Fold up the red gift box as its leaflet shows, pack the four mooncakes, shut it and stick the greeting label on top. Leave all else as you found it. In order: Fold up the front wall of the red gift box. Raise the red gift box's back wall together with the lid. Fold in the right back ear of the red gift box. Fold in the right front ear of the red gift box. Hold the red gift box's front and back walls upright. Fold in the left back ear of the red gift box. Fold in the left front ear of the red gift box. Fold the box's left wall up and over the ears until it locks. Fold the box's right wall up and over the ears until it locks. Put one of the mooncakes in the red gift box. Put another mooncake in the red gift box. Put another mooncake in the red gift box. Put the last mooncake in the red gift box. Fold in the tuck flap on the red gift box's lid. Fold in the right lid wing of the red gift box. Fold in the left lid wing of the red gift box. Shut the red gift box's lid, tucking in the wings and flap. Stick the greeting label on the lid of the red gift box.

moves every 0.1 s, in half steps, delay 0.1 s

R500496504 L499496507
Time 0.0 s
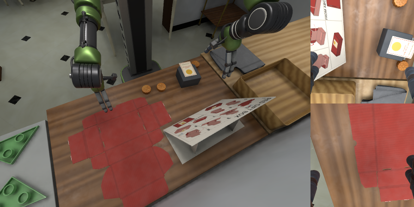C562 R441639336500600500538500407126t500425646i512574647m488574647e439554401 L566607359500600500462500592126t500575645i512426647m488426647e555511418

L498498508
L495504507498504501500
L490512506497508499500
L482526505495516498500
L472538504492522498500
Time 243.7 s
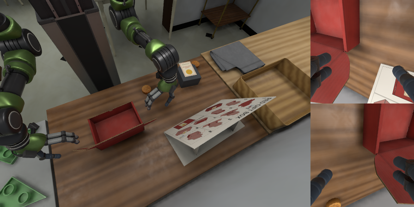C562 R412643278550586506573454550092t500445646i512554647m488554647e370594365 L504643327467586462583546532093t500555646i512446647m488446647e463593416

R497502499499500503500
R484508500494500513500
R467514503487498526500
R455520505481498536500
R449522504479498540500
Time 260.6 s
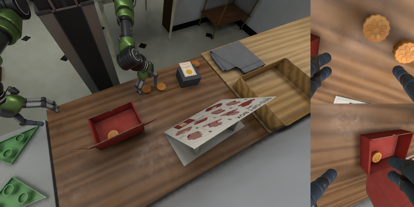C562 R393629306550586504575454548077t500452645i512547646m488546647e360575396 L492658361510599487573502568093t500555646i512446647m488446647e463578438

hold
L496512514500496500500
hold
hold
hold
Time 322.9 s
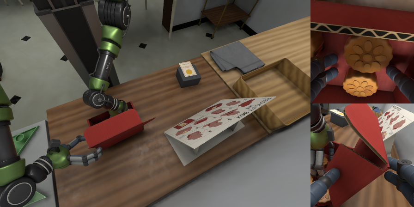C562 R442637279585532542552460425067t500457646i512541647m488541647e383565311 L460677316510596474588504547072t500545646i512456646m488456647e461580393

R494502497496504505500
R478504489485508511500t500501499
R466504485477516516500 Li500483501
R460500481473522518500
R460494481475526517500
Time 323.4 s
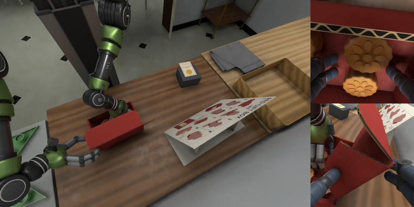C562 R439638278585540535551457426066t500458645i512541647m488541647e381569317 L460677316510596474588504547072t500545646i512456646m488456647e461580393

R463490480478528515500
R465486479481528515500t500501501 Lt500502500i500483500
R467486478481528515500
R467486478478528515500t500500501
R467488478472528511500 Lt500502501
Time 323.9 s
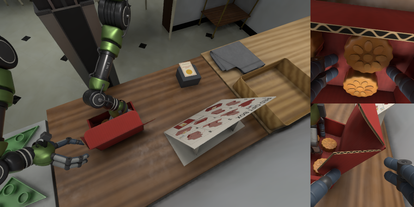C562 R431636273584553513543451424066t500458646i512541647m488541647e374576333 L460677316510596474588504547072t500545645i512456646m488456647e461580393

R473490481473524509500 Li500482500
hold
hold
hold
hold
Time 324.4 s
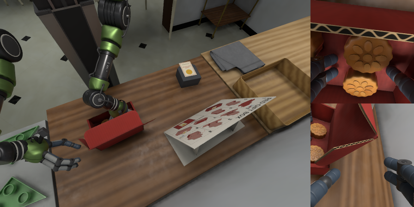C562 R427634270582558495536443426066t500458646i512541647m488541647e371579343 L460677316510596474588503547072t500545645i512456646m488456647e461579393

Lt500503501
Rt500499500i500501500m500501500 Lt500501501i500485501
R479502487495494503500t500497500i500504500m500503500 L501512506t500498500i500498501m500502500
R447506468486484512500 L501486506t500492499i500505500m500506499
R424508463479474519500 L500452509t500487499i500510500m500509499
R420508476474468524500 L499418514496500500500t500486498i500512499m500509499
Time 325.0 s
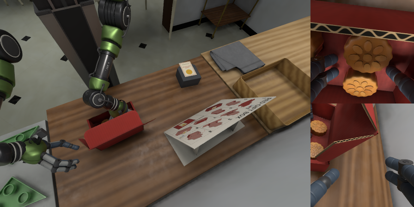C562 R425635269581559495539441429071t500456646i512543647m488543647e371579342 L460677316510596474588504547069t500543645i512456646m488458647e461580394

R426508503473468525500m500501500 L493388525489500497500t500504500i500499500m500498500
R436506525472468527500 L492376539485498494500t500509501m500495501
R448508534474472526500 L503392546487498494500
R466506526481480520500 L508428535
hold
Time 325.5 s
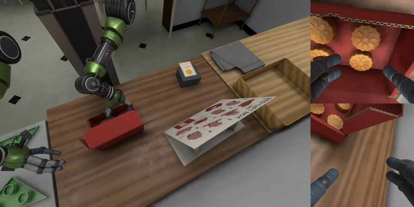C562 R410637268571571500561439450072t500455646i512544647m488544647e370580344 L459658320512594469588504547064t500541645i512460646m488460647e465582408

hold
hold
L501500502
L500500504498500501500
hold
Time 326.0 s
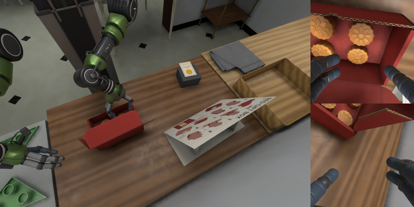C562 R408638269567574500566440456072t500455646i512544647m488544647e370580347 L461654322513594468588504547066t500542645i512459646m488459647e466582411

hold
hold
hold
R487500514492492507500 L523492519
R472502527485484513500 L548484540499500498500
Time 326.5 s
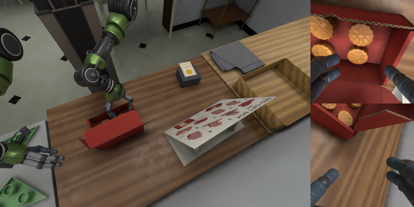C562 R408637269567574500566440456072t500455646i512544647m488544647e370580347 L461654322512594467588505547066t500542645i512459646m488459647e466582412

R460506539477476520500 L579480563
R455508546473472525500 L599482577
R459510546471470526500 L607484580498498501500
R464512546469468527500 L607484575496496505500
R474514543469468527500 L599482561494492510500
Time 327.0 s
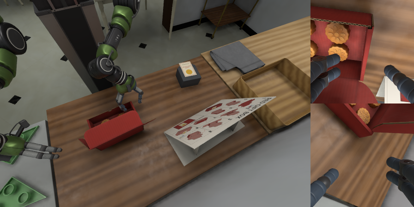C562 R401639275558582498579444474072t500455646i512544647m488544647e368581357 L475651333512593467588505547066t500542645i512459646m488459647e469581426

R481516543470468528500 L589482548492488518500
R490516543470468528500 L581480534489484525500
R498518545469468527500 L574478525487482530500
R508518546469468527500 L569476516485480534500
R515518547471470526500 L563476510484478537500
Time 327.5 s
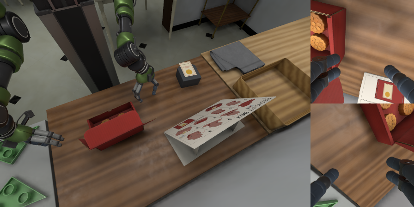C562 R397642283543590492590457503072t500455646i512544647m488544647e365581371 L492648342503593462583519553066t500542645i512459646m488459647e462578437

R521518545471470526500 L561476502482476538500
R527520547471470526500 L559476494481476539500
R533520546472470523500 L557478486481476540500
R540520546473470522500 L553478479481476540500
R547520547474472519500 L548480468481476540500
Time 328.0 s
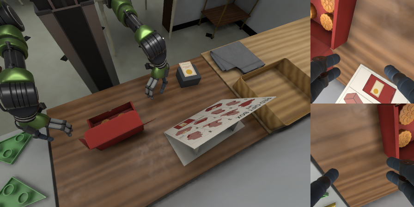C562 R401646292529594481593477529072t500455646i512544647m488544647e357579381 L504643342486586451565546560066t500542645i512459646m488459647e454579431

R559520547478476517500 L546480456481476540500
R573520548483482514500 L543482441482476542500
R589516548487486510500 L537482428482478542500
R606516550 L534484419482478542500
R620514549 L533486412482478542500
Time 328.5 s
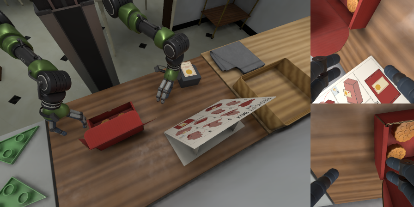C562 R413650301521593471589494545072t500455646i512544647m488544647e350579376 L512639332472573437539568562066t500542645i512459646m488459647e461581418

R626514548500498500500 L531486409482476542500
R622518546 L529486410482476542500
R597534530505500502500 L523484411482476542500
R568554514507500505500 L510484412481478540500
R541570495510500506500 L477484414483478539500
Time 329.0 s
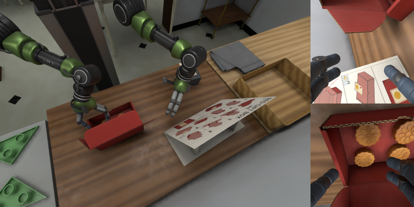C562 R436654309520593470588496547072t500455646i512544647m488544647e362581365 L518636314465555425508582557066t500542645i512459646m488459647e474581405

R524580486510498506500 L447486422484480537500
R516580484509498504500 L446488445490486527500
R510578485509498504500 L463492471493492516500
R507570492
R502564496 L493498499
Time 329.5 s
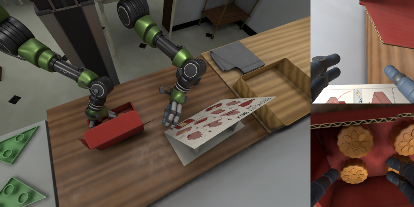C562 R442669307517596476588496547072t500455646i512544647m488544647e375581360 L512634300464540416483586549066t500542645i512459646m488459647e477580401

R502558499
R498552501
R498538501
hold
hold
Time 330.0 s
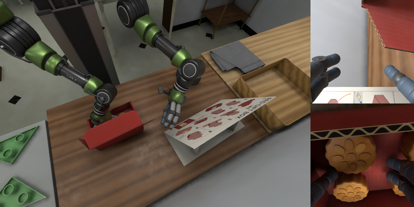C562 R443677307516596477588497547073t500454645i512544646m488544647e381580357 L511633300464539415482586547066t500542645i512459646m488459647e477580401

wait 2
Rt500502501
Ri500502502m500501500
Rt500503501i500502503
L500500496
Ri500503503 L501502493
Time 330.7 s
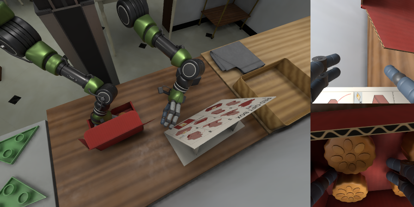C562 R443677307516596477588497547074t500453645i512543645m488544647e382580357 L511633300464539415482586547066t500542645i512459646m488459647e477580401

Rt500504502
Ri500503503
L500500496
Ri500503503
R493532499t500504501i500504503
hold
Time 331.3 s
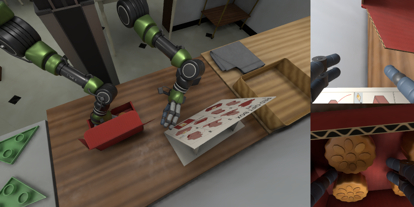C562 R443677307516596477588497547074t500453646i512543646m488544647e382580357 L511633300464539415482586547066t500542645i512459646m488459647e477580400

Rt500505501 L490500499
L470496501499500498500
Ri500504502 L452492509496498498500
L448488525493498495500
L450486538496496498500
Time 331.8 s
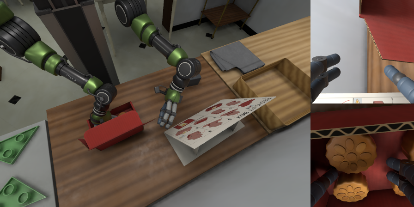C562 R443677307516596478588496547073t500454646i512544647m488544647e381580357 L507633301464539415483587547066t500542645i512459646m488459647e475581402

Ri500504502 L450490546508494502500
L451496544522492511500
L452502534531492519500
L455506521534494527500t500499500
L459510509536494530500
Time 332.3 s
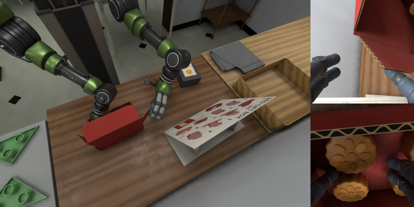C562 R443677307516596477588496547073t500454646i512544647m488544647e381580357 L498631309466545417477581553066t500543645i512459646m488459647e467582412

Ri500505502 L467514498535494533500
L472514491537494532500
L476516486535496533500
L478516482535500533500
L482518480530508533500t500502501
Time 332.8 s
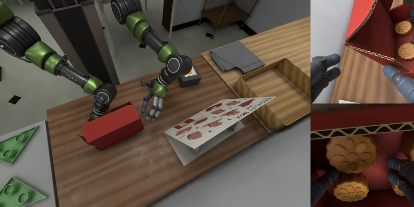C562 R443677307516596477588496547073t500454646i512544647m488544647e381580357 L491634310459555428460560569064t500541645i512459646m488459647e470581407

L484516479526516534500
L485516478516524532500
L486514480504528528500t500502500
L485514478494532526500t500502500
Ri500505501 L483512478490532527500t500502500
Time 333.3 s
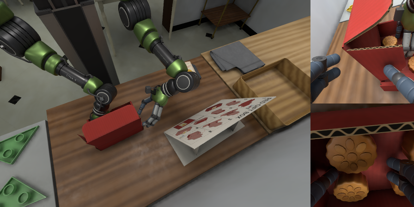C562 R443677307516596478588496547073t500455646i512544647m488544647e381580357 L488637307439553441459542581065t500542646i512459646m488459647e480579394

L478510473488530527500
L473506465490526531500
Rt500504501 L472502463492520530500
L480500472
hold
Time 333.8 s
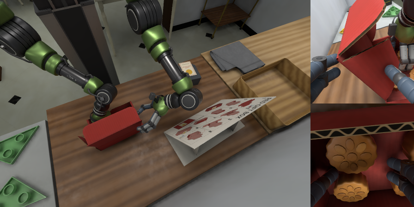C562 R443677306515596477588497547073t500455646i512545646m488544647e381580357 L483637302420535452466541585067t500543646i512459646m488459647e490572378

L494500494
Ri500504502 Lt500499499
L498500497
L504502500502496496500
L517504509506492487500t500499500
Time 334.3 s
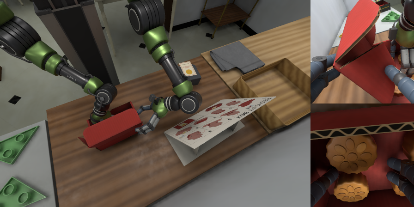C562 R443677306515596477588497547073t500455645i512545646m488544647e381580357 L482637301418533453467540585067t500543645i512459646m488459647e492570374

Ri500504503 L529504518509486479500
L536500523508482473500
L540496521505478472500t500499501
L540490519505474472500
L539488517503472473500
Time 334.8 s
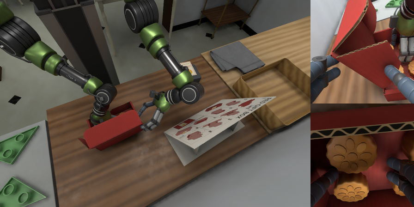C562 R443677306516596478588496547073t500455646i512545647m488544647e381580357 L488637305429546446464542583066t500543645i512459646m488459647e487575384

L538488515498472471500t500499500
L538488515491472468500t500499500
Ri500504502 L537488516487472466500
Rt500503501 L532490512487476468500t500501500
L520492507t500501500
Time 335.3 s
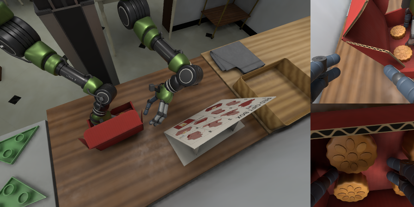C562 R443677306516596478588496547073t500455646i512545647m488544647e381580357 L496635308451557433459553574065t500542646i512459646m488459647e479580397

hold
L506500499
hold
hold
L501502497
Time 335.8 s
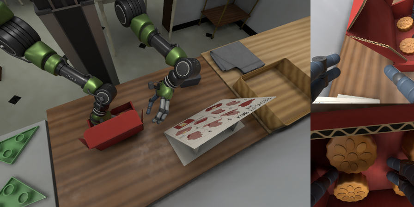C562 R443677306516596478588496547073t500455646i512544647m488544647e381580357 L498634309459557429459558571066t500542646i512459646m488459647e475581402

hold
hold
Ri500504501 L500504496
hold
hold
L501502497
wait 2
R494504501 L509502492502502499500
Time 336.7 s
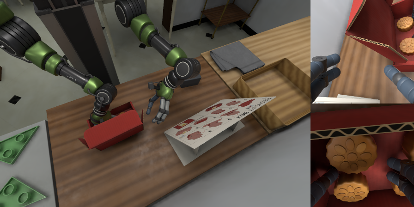C562 R443677306516596477588497547073t500455646i512545646m488544647e381580357 L498634309459557429459558571066t500542646i512459646m488459647e475581401

R495474503 L518500487502504499500
R492440507498500497500 L518500487
R490406510494502494500t500501500i500501501
R481382523489502493500t500498499i500497499 L501498502500502500500
R467378528488502491500t500497499
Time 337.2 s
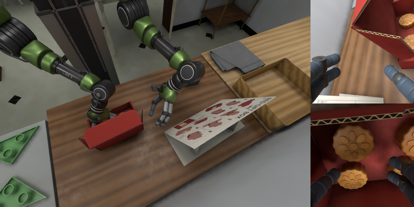C562 R442668307517596476588496547072t500458646i512548648m488544647e376581359 L501635306457558431461557572066t500542646i512459646m488459647e477580399

R439398514489502493500i500497499
R413428492493502495500
R386456470
R375474458
R371480456499502498500
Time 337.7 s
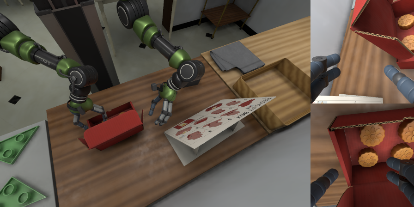C562 R429652307520594471589495546073t500455645i512544647m488545647e359581367 L501634307457558431461557572066t500542646i512459646m488459647e477580399

R376482455502504496500
R393482457507510492500
R411482456512516489500
R429480455516522484500
R440480456520524482500
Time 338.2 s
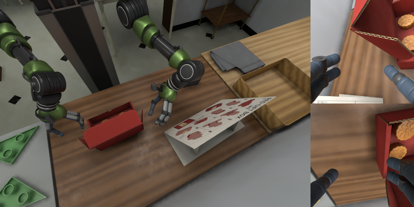C562 R407649298524594475590488541073t500455645i512544647m488545647e350579379 L500634307457558431461557572066t500542646i512459646m488459647e477580399

R451478454523528480500
R459478456526530476500
R466478457527532475500
R471478457527532475500
R478480457529532474500
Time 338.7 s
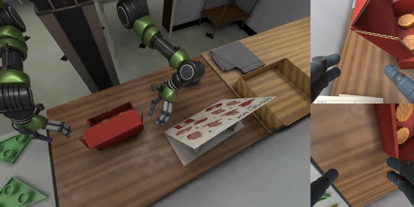C562 R399645289534593485593469520073t500455645i512544647m488545647e359580380 L501634307457558431461557572066t500542646i512459646m488459647e477580399

R485480458529532474500
R492480458529532474500
R501480458529532474500
R510482460531532473500
R519484460531532473500
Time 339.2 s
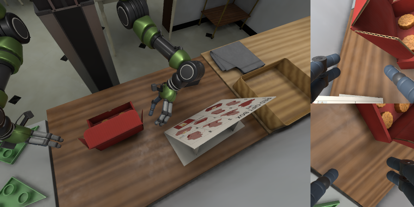C562 R397641281548588494587452492073t500455645i512544647m488545647e366581369 L501634307457558431461557572066t500542646i512459646m488459647e477580399

R528486461531532473500
R537486460529532474500
R545486461528532473500
R547486462530532472500
R550488462530532472500
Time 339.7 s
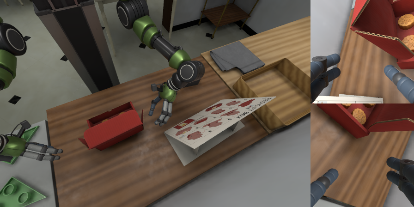C562 R404638273562578498573442463073t500455645i512544647m488545647e369581354 L501634307457558431461557572066t500542646i512459646m488459647e477580399

R551488464530532472500
R556488468531532473500
R563486478529530474500
R579486497529530474500
R589486516526528474500
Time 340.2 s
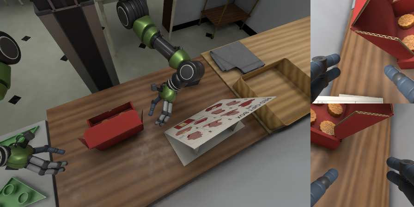C562 R416636266575566498551441438073t500455645i512544647m488545647e370579342 L501634307457558431461557572066t500542646i512459646m488459647e477580399

R572490521519522480500
hold
hold
R504498502
hold
